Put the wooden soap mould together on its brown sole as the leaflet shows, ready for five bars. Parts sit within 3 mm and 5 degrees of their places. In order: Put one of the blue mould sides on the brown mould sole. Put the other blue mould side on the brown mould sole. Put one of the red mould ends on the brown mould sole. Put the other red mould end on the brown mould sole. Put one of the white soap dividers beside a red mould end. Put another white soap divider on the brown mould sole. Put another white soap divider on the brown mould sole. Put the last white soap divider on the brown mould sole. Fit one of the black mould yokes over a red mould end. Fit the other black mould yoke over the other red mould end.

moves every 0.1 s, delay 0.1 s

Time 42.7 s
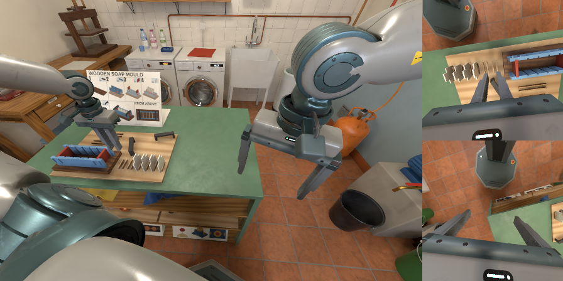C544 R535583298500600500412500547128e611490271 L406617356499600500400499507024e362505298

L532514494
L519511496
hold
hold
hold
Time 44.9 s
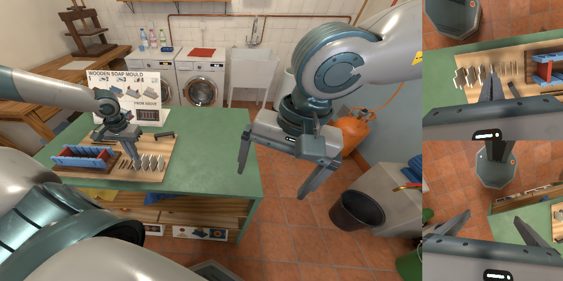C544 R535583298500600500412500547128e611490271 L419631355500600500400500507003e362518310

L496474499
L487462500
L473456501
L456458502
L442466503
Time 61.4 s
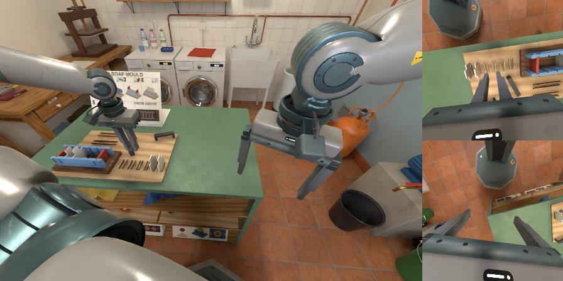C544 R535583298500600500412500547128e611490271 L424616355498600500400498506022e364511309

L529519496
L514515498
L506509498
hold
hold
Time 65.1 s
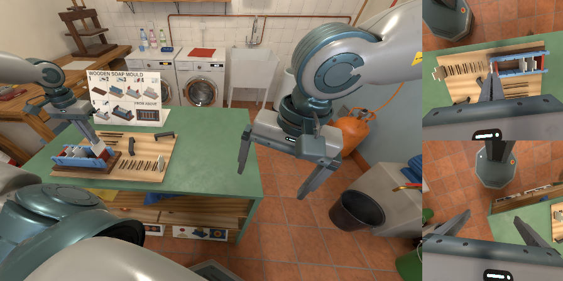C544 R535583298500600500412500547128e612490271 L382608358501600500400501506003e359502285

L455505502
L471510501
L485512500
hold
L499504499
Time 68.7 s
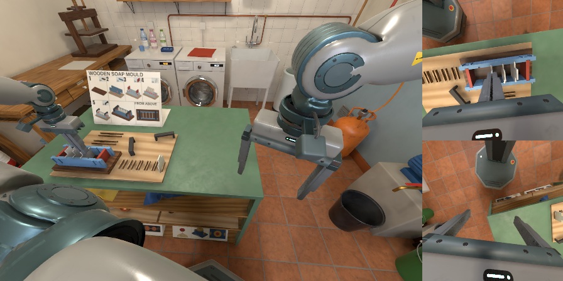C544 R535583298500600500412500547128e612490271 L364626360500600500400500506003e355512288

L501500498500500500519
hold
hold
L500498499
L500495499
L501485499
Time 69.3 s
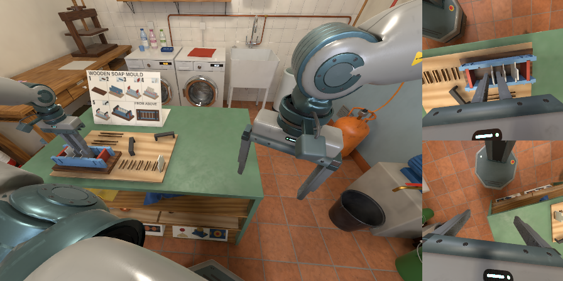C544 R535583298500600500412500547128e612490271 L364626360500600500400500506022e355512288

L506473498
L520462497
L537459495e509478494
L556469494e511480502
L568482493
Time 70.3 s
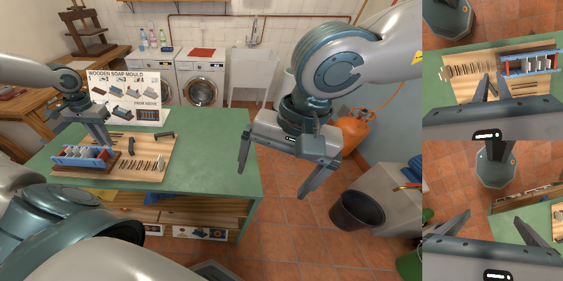C544 R535583298500600500412500547128e611490271 L399612357499600500400499506022e361503293

L576506492
L567506493
L557506494e506535541
L550506494e508533538
L545509495
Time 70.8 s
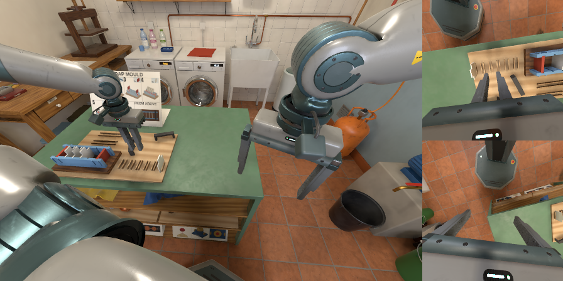C544 R535583298500600500412500547128e611490271 L428615354499600500400499507022e365512311

L541513496
L534516496e528496534
L524517496
L514514497
L506509498
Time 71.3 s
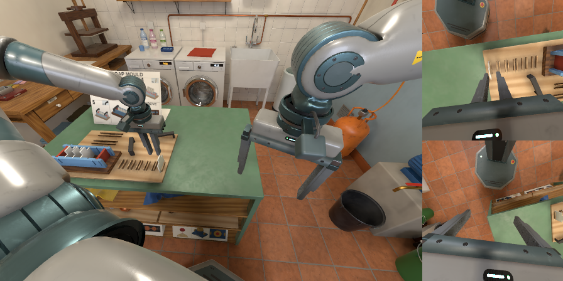C544 R535583298500600500412500547128e611490271 L444621353499600500400499506022e373515325

hold
hold
hold
hold
L500507499
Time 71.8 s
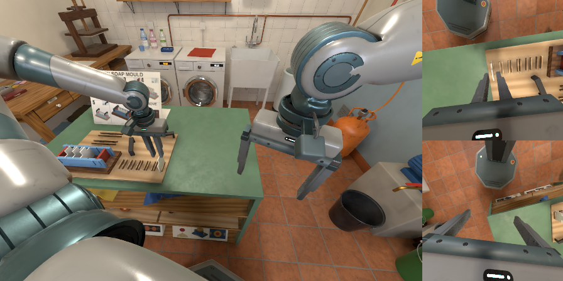C544 R535583298500600500412500547128e611490271 L445623353500600500400500506022e375516327

L500515499
L500520499
L500519499
L500512499
hold
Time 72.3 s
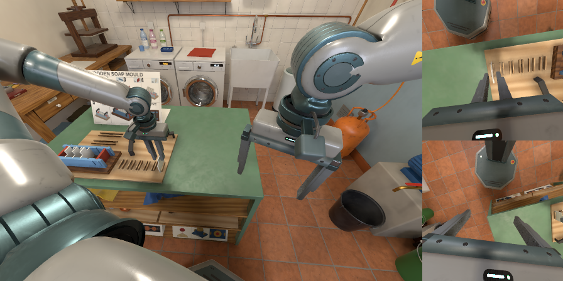C544 R535583298500600500412500547128e611490271 L445629353500600500400500506022e376518330

L501501498
hold
hold
L500499499
L500499499500501500478
hold
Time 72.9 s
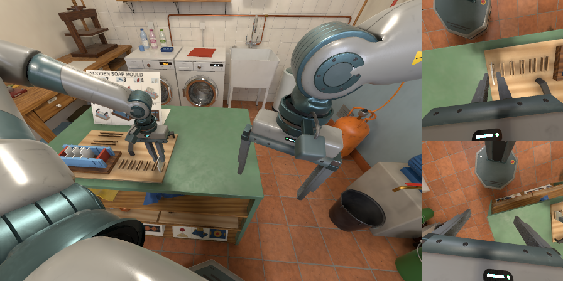C544 R535583298500600500412500547128e611490271 L445631353500600500400500506022e376519331

hold
hold
L500494499
L499487499
L494478499e486502486
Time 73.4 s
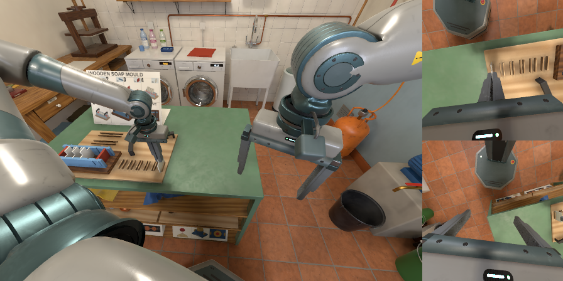C544 R535583298500600500412500547128e611490271 L445630353500600500400500507003e376519330

L486471499e477508477
L477467500e476499470
L468470501e483481466
L461475502e492462464
L455479502500499501500e494460462
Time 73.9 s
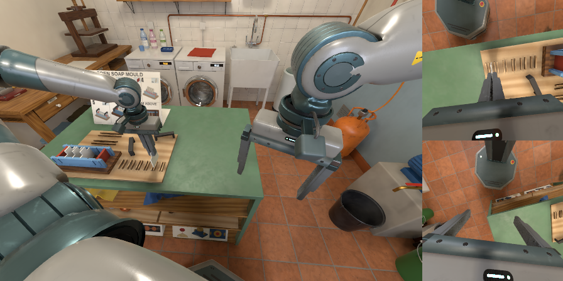C544 R535583298500600500412500547128e611490271 L439620353501600500400501507003e368518320

L446482503e491465457
L436483504
L429485505
L427485505
L427485505
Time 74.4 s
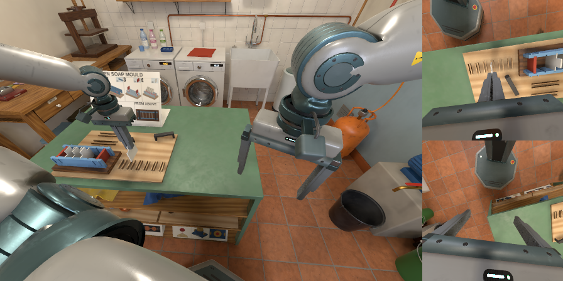C544 R535583298500600500412500547128e611490271 L416613355501600500400501507003e364504301

L428486505
L428487505
L430490505
L438496504
L450504502
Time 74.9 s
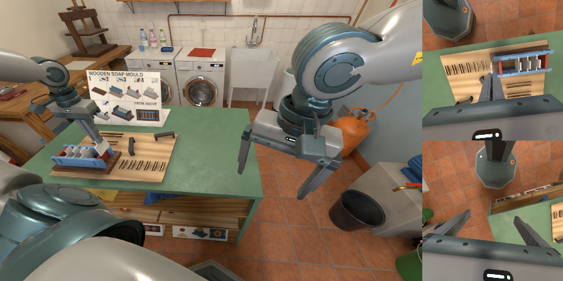C544 R535583298500600500412500547128e612490271 L386608358501600500400501506003e360501286

L468510501
L483512500
L493509500
hold
hold
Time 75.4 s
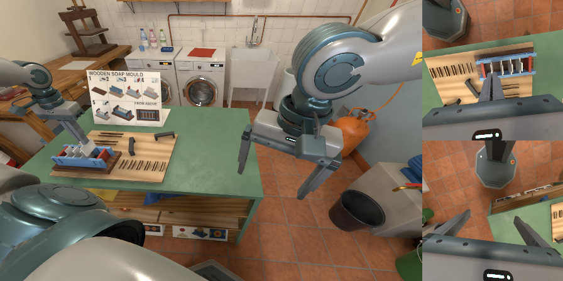C544 R535583298500600500412500547128e612490271 L373611359500600500400500507003e358504285

L500499498
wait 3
L501499499
L501501499
L501503498
L500505498
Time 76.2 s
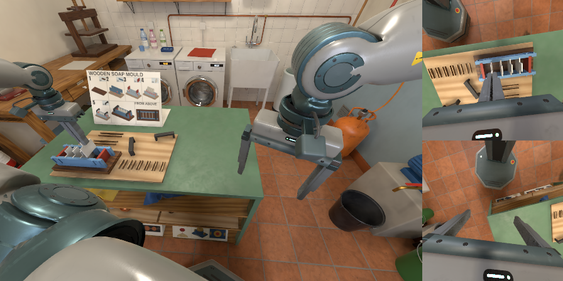C544 R535583298500600500412500547128e612490271 L372612359500600500400500507003e358504285

L500505498
L500505499
L501505499
L501506499
L501506498
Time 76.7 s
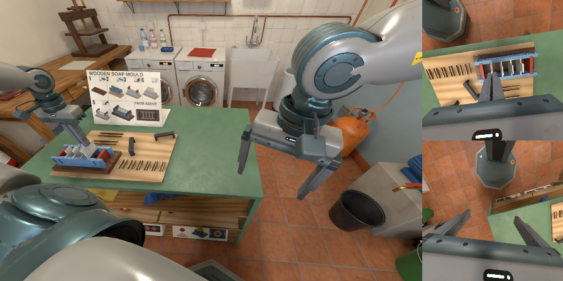C544 R535583298500600500412500547128e612490271 L372614359500600500400500507003e358505286

L500506498
L500506498
L500506499
L501506499
L501506499
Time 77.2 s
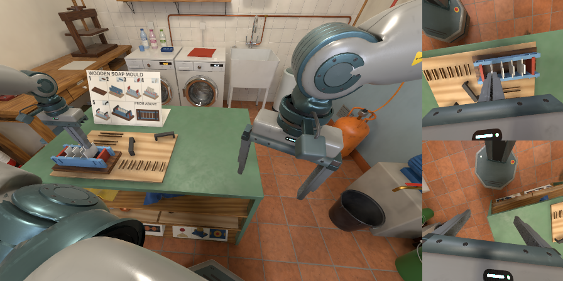C544 R535583298500600500412500547128e612490271 L372617359500600500400500506003e357507287

L500506499
L500506499
L500505499
L500505498
L501506498
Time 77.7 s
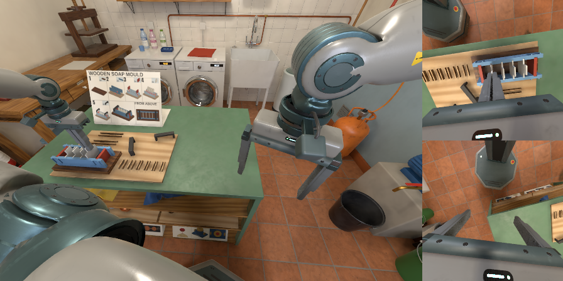C544 R535583298500600500412500547128e612490271 L372620359500600500400500507003e357508288

L501506498
L501506499
L500506499
L500506499
L500506499
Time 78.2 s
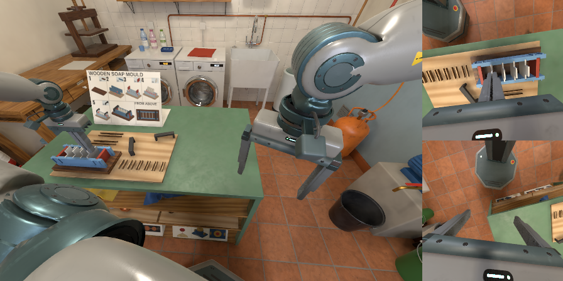C544 R535583298500600500412500547128e612490271 L372623359500600500400500507003e357509289

L500505499
hold
hold
hold
L501499498
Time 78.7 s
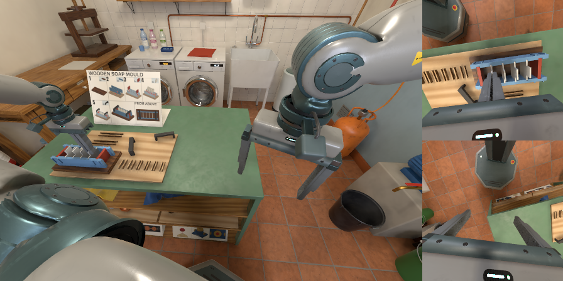C544 R535583298500600500412500547128e612490271 L372626359500600500400500507003e357510290

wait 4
L500499498
hold
hold
L500499498500500500537
hold
hold
hold
L501493500
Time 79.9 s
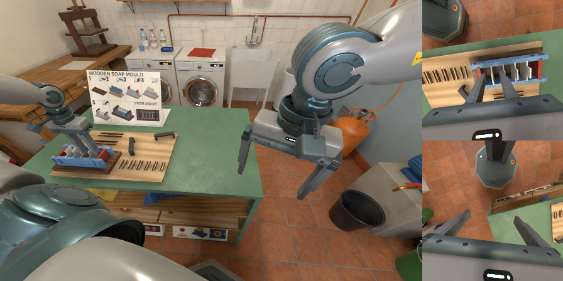C544 R535583298500600500412500547128e612490271 L372626359500600500400500507040e357510290

L503484500501499501500
L510475506501496501500
L522471514500492500500
L536477524500487500500
L548489534500483500500e508512538
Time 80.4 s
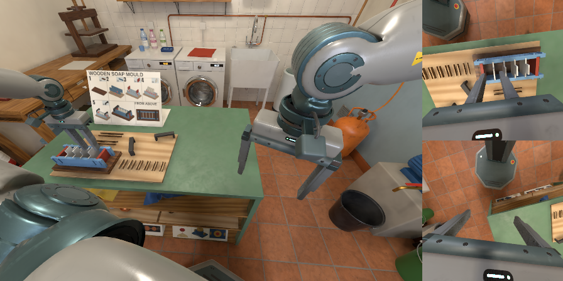C544 R535583298500600500412500547128e612490271 L375619361499600501400499503040e358508290

L554504539500481500500e509524549
L557516541500480499500
L550525536500481499500
L539531526501485499500
L524531516501490499500
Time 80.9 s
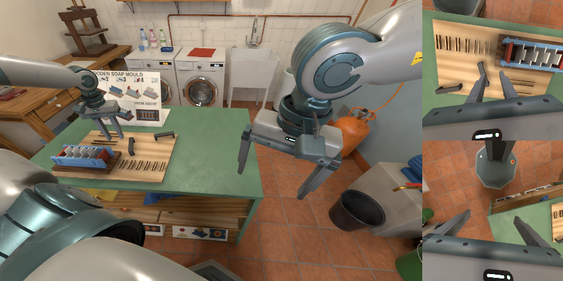C544 R535583298500600500412500547128e611490271 L396621376499600499403499477040e360518308

L513526507
L506517502
L503509500
L501503499
hold
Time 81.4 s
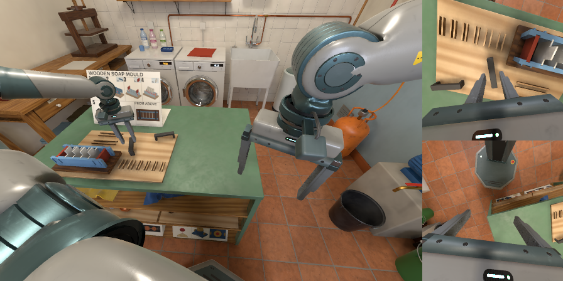C544 R535583298500600500412500547128e612490271 L402631381500600500405500468040e361530314

hold
hold
hold
L500507499
L500515499
L500520499
